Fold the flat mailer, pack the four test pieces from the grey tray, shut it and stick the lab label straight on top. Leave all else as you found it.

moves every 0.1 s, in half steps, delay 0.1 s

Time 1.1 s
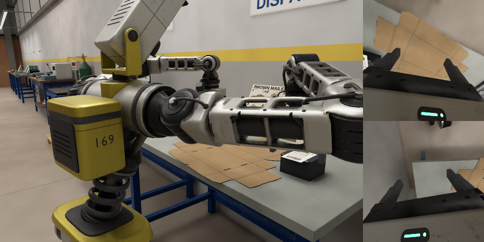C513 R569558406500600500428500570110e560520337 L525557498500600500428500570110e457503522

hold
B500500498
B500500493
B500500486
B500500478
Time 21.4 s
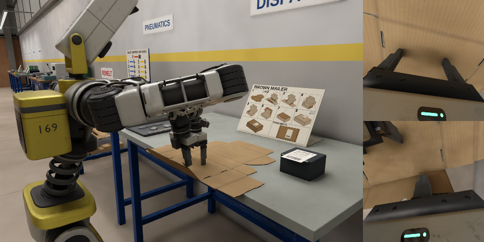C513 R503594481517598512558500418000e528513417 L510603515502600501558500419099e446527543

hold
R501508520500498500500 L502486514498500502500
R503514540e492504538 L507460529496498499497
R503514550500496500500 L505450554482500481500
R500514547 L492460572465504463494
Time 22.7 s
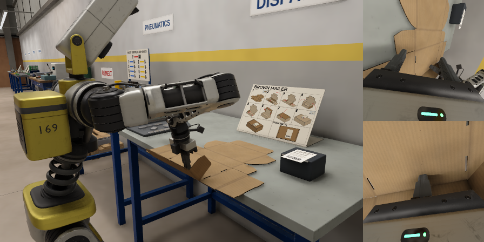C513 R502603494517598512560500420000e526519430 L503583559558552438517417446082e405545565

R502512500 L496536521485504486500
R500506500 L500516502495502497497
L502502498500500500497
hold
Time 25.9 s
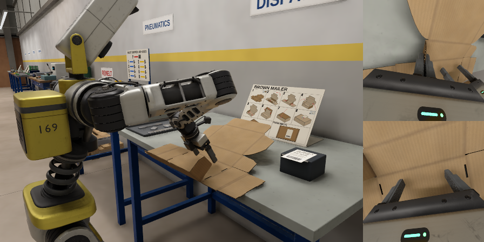C513 R522598510544584532560500420100e524517434 L509589550557581487539460417002e408529567

R509532507 L511498480552472528500
R502522500 L501498482547478504500
R502518498 L487494482540490473500e509490494
L475496482537500455500e485512509
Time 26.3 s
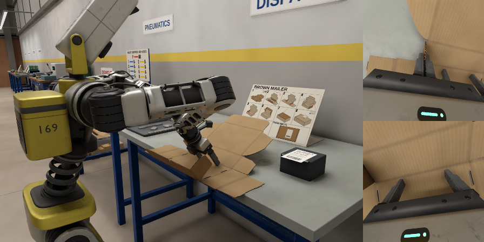C513 R525602513546581535560500420100e523521436 L510589545542585530559499420003e425521560

L472502480534502453500
L472508479524500465500
L474518478513500483500e508520497
L474530478500500502500e513500494
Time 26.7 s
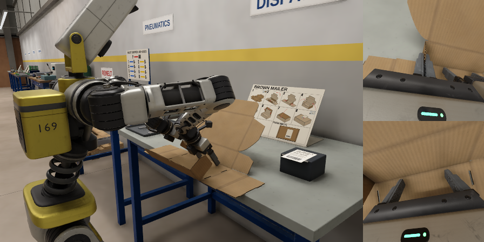C513 R525602513547581535560500420100e523521436 L504588541568554550560499420003e423527561

L472540477490502514500
L474546480481502530500
L477552484469502544500
L484548489461502556500
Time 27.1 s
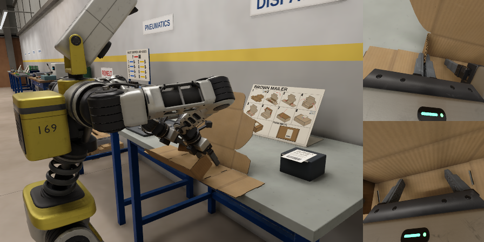C513 R525602513547581535560500420100e523522436 L499593537562563547560500420003e424527561

L489540494458502560500e504466497
L491534495456500563500
L491530495456498563500
L493530495471500542500
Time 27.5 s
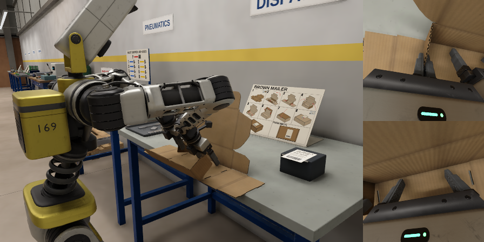C513 R525602513547581535560500420100e523521436 L497597535532592524560500420002e424520560

L495530497492502512500
L498532498503500495500
L498532498507500493500
L500528500503500495500
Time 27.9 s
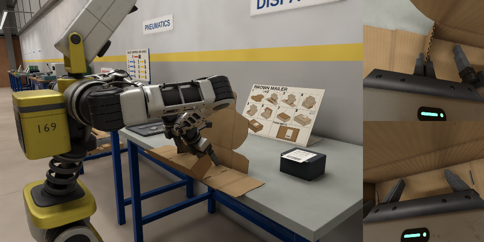C513 R525602513547581535560500420100e523521436 L496598535527594519559500420003e425520560

hold
hold
R501494492498498502500 L504518501497500505500
R499468484497496505460
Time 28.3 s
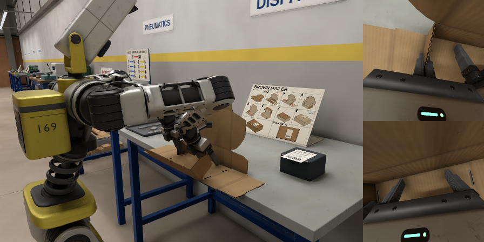C513 R525602513547581535560500420100e523521436 L496600534530593522559500420003e425521560

R505436471495496507460 L500516502
R510424454494498511460
R523436443497500515460e514452418
R534458437503500518460e513470402 Le506502499
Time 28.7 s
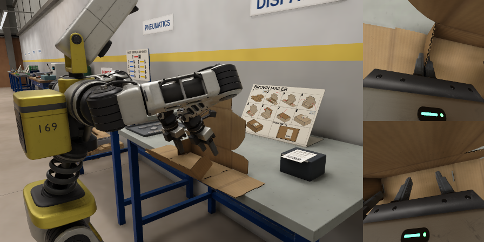C513 R526589504541585534562501422045e526513427 L496600534531593522559500419002e425521560

R543480432512498522500e514496382
R552494426519498525492e509516364
R556502425521498525500e497524368
R556502427523498524496e486528376
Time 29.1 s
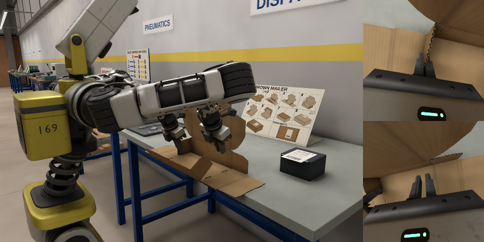C513 R535584491528587541562517423011e529511402 L496600534531593522559500419002e425520560

R556500427523500524500e479532390
R559504433521500525495e477534413
R563512456518496521500e486532456
R570522484514496520500
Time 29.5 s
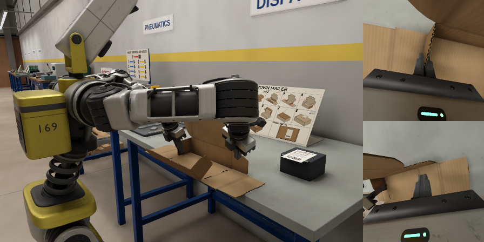C513 R549585474510582557556543429000e525518378 L496600534531593522559500419002e425520560

R577530511509496517500
R572536530506496513500
R531530549503496508500
R485518555
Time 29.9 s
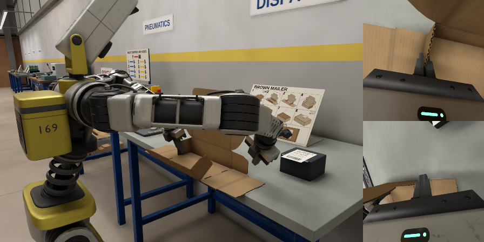C513 R564591477499578563552554434000e527526383 L496600534530593522559500419002e425520560

R456506528500500498500
R448500491499502494500
R447500475498504488500
R443502477495506485500
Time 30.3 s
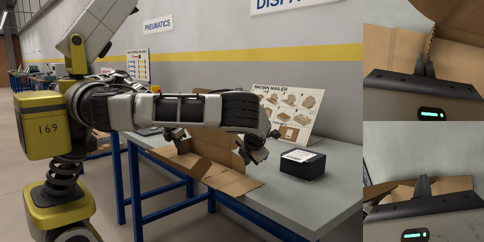C513 R555592480501578562553552433000e528525385 L496600534530593522559500419002e425520560

R439502488491506483500
R441502498488504480500e498480500
R445502510488504476500e504494513
R449502519486506476500
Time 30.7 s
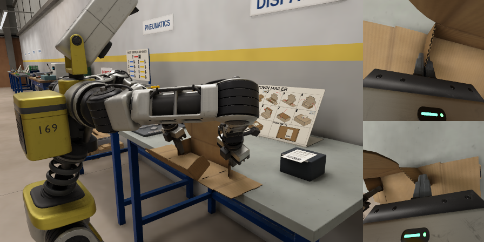C513 R544592478513581558557541429000e526519381 L496600534531593522559500419002e425520560

R453502531486504476500
R458502540486504476500
R468500548484502480500e514492589
R477500555483500485500e507484600
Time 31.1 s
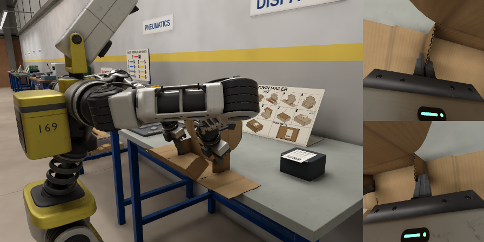C513 R532593485532582547561520423000e529519392 L496600534530593522559500419002e425520560

R488500559483500487500
R499498561486500488500
R512500559488500490500
R517496552488500492540
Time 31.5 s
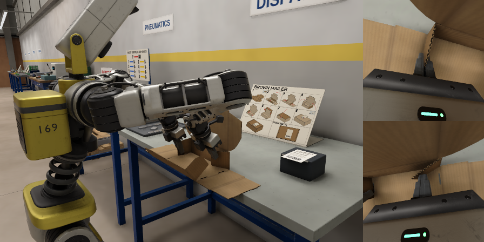C513 R530592497540584537562505422000e529516413 L496600534530593522559500419002e425520560

R487472520490500500500
R456450483493500505530e495458493
R464458445497500505500e502462453
R492478420499500504500e507480422
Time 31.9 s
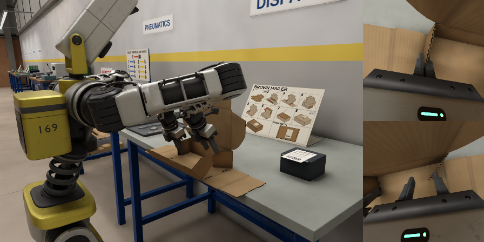C513 R526585499540586532562500422045e527512420 L496600535530593522559500419002e425520560

R512492405498500502500e507492399
R515502402e500502398
R500524431e501514435
R486546466e503524483
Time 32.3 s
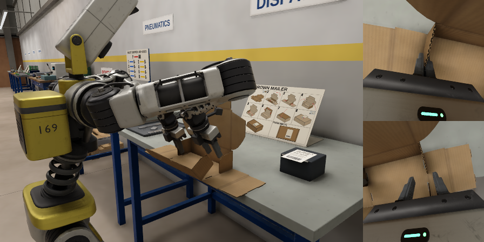C513 R527583481540586531562500422045e528509401 L496600535530593522559500419002e425520560

R479556483
R480552487
R490546492
R502536500
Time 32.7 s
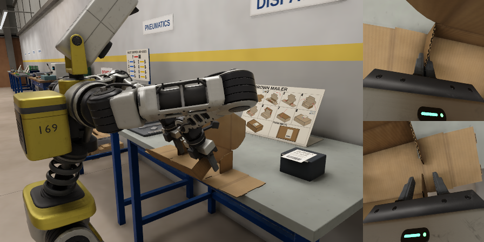C513 R523595475539587531562500421045e529515399 L496600535530593522559500419002e425520560

R515522514
R525510524
R531504527e501494516
R531508525e501496516
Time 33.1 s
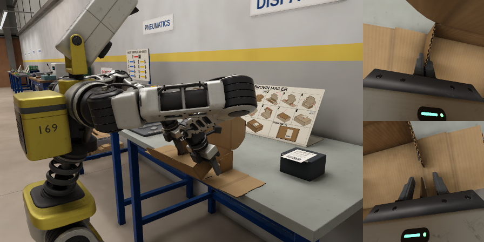C513 R527599478539587531562500422045e530519402 L496600535530593522559500419002e425520560

R528510523e501502516
R526512522500500500480e501504516
R524516520
R521518517
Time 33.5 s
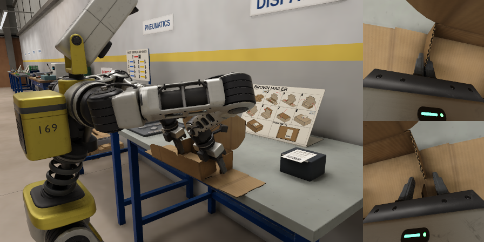C513 R532600483538587531562500422045e530518405 L496600535530593522559500419002e425520560

hold
R505512503
hold
R502510500503500495474
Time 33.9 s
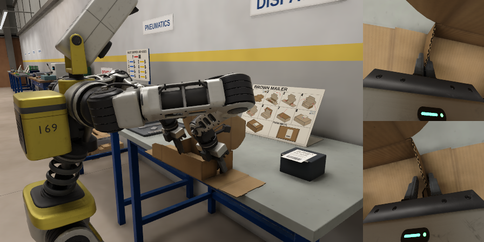C513 R534600485538588530562500422026e530518407 L496600535530593522559500419002e425520560

hold
R500512500502502498500
R500512500
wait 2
L502502502500500500500
hold
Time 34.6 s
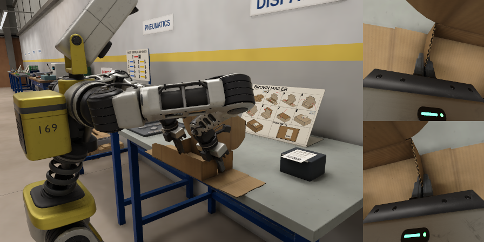C513 R534600485538587530562500422002e530518407 L496600535530593522559500419002e425520560

hold
R500512500502500498500
L500502500500500500500
hold
hold
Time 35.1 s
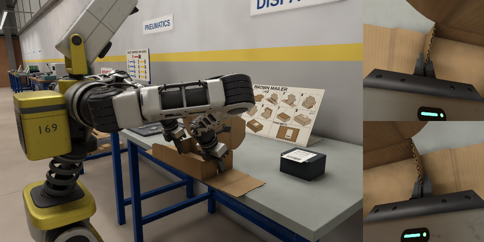C513 R534600485538587530562500422002e530518406 L496600535531593522559500419002e425520560

hold
L502502502500500500528
hold
hold
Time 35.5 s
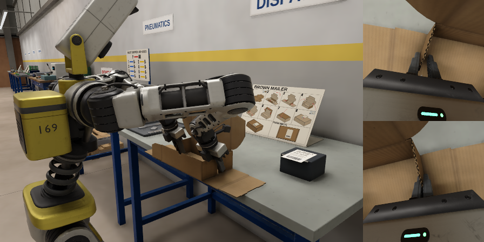C513 R534600485538587531562500422002e530518406 L496600535531592522559500419020e425520560

hold
L503496495500498500507
L510484478502496498500
L522472462507494491500
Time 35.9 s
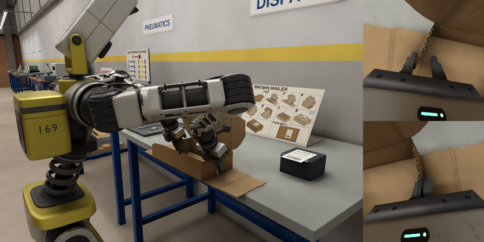C513 R534600485538587531562500422002e530518406 L496600534531592523559500420038e425520560

L533468456512496486500
L542472460511498484500
L553480466510500486500
L561490477508500490503e548498461
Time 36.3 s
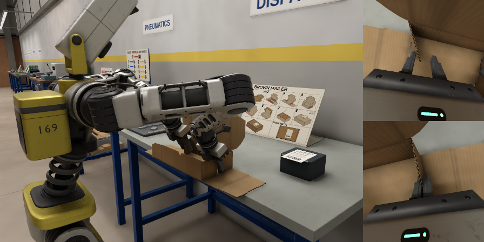C513 R534600485538587531562500422002e530518406 L504593525539587530562500421038e433519555

L566496495505500493500
L554492507500500498472
L503470506495500507500
L453448498490500514461
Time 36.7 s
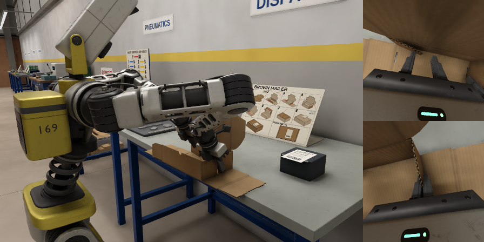C513 R534600485538587530562500422002e530518407 L515591524541585532562500421023e441519548

L421452500487500519500
L407468502483500519500
L395486506483500521500
L388498509483500521500e424490542
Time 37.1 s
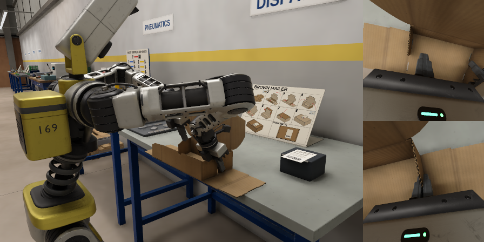C513 R534600485538587531562500422002e530518406 L501582523532592525562499421000e431513555

L384504510483500521500e419494538
L382504509484500523500e415496535
L380502509484500523500
L392510509485500521500
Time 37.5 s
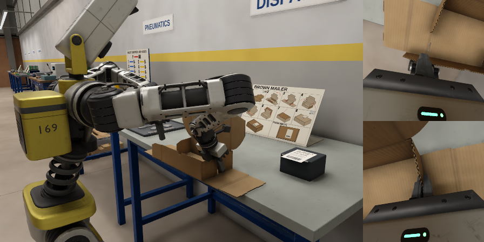C513 R534600485538587531562500422002e530518406 L473582525516598512562499421000e413511563

L434546507490500514500
L481572507
L520552521
L544518533
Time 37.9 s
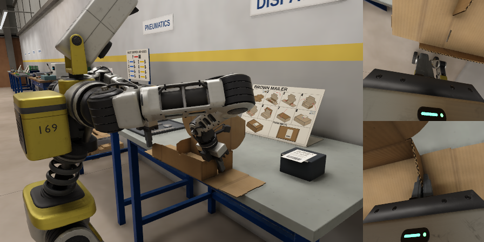C513 R534600485538587531562500422002e530518406 L462590527508599506562499421000e403516567

L558502530e531494493
L562500520
L566500507
L564500493
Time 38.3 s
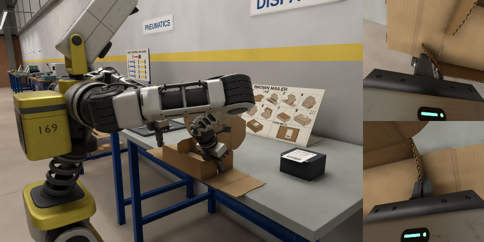C513 R535600485538587530561500421002e530518407 L473592532508600506562500421000e410517566

L561500479
L557500468
L547502455
L535500445
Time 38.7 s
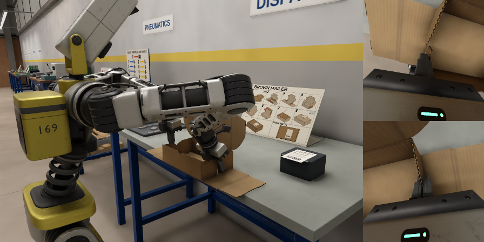C513 R535600485539587530561500421002e530518407 L487592527508600506562500421000e423518561

L520500438
L505502434
L489502435
L479490451
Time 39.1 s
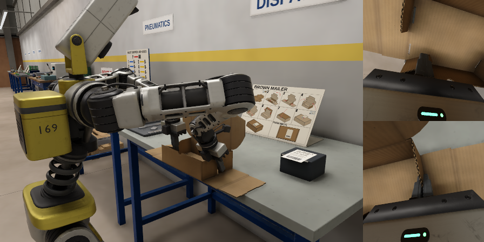C513 R534600485538587531562500422002e530518407 L490592513508599506562500421000e432518555

L483452497504500497500e483464507
L489424532503500495500e462450517
L495446529501500496500
hold
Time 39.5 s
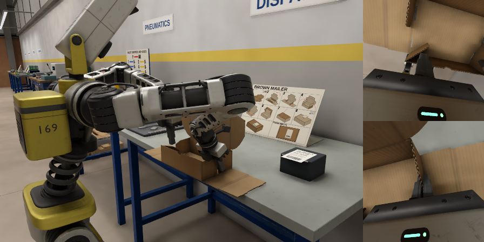C513 R534600485538587531563500422002e530518406 L487581513511599508562499421000e430512556

L502500502
hold
hold
hold
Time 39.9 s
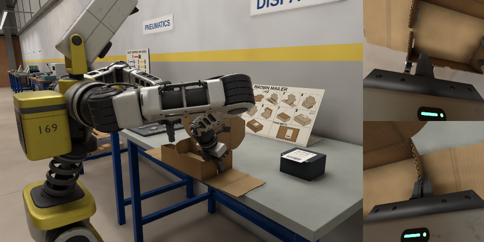C513 R534600485538587531563500422002e530518406 L487581514511599508562500421000e428511556

L502502502
hold
L502502502
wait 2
L494502503498500500500
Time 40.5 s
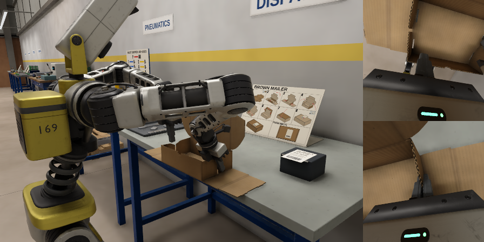C513 R534600485538587531563500422002e530518406 L487581514511599508562500421000e428511556

L454504518485500495500
L411508536469500487500
L396516543462498478500
L407528537463496474500
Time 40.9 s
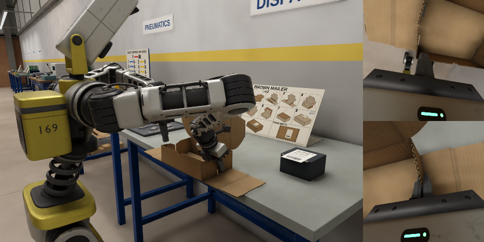C513 R534600485538587531562500422002e530518407 L477582518516599497562488422000e413514564

L437550525473490462500
L468572516483482448500
L483566507490482453500
L488544502493488469500
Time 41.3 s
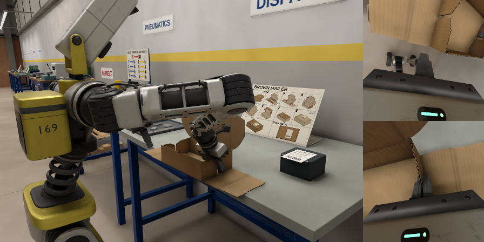C513 R534600485538587531563500422002e530518406 L463590524540590480559458431000e376527568

L494530503496492478500
L497526505497492482500
L496524503495492483500
L497524505497492482500
